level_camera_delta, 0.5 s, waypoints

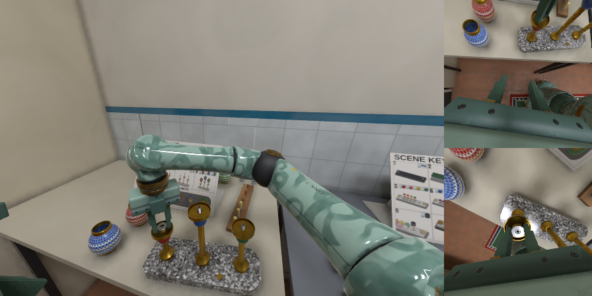R -165 337 309, 0 100 0, 88 0 47, 24. L -289 301 139, 23 86 45, 89 0 -45, 45. Base. Head -36 20. Camera 481, 0 34 94, 100 0 0

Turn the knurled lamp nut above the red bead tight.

R499500500501630500476 L500500500 B500500500 E500500
